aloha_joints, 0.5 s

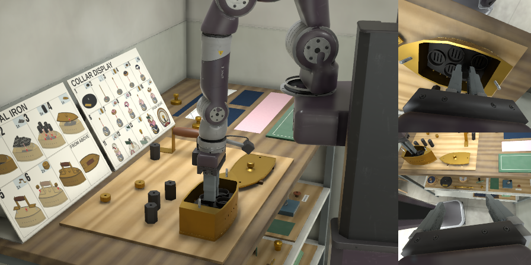R joints 9 28 19 123 70 46 15, 352 -81 263, -1 68 -73, 100 1 -1, 94. L joints 103 8 84 85 12 2 -33, 11 410 86, 1 0 -100, -99 12 -1, 17. Torso joints 840. Base. Camera -1384 240 818, 92 13 -37, 14 -99 1
[1.799, 0.145, 1.468, 1.491, 0.216, 0.037, -0.568, 0.18, 0.154, 0.489, 0.329, 2.142, 1.222, 0.797, 0.263, 1.00, 0.840, 0.000, 0.000, 0.000]

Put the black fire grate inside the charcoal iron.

[1.800, 0.171, 1.543, 1.387, 0.241, 0.040, -0.595, 0.09, 0.154, 0.489, 0.330, 2.142, 1.222, 0.797, 0.262, 1.00, 0.840, 0.000, 0.000, 0.000]
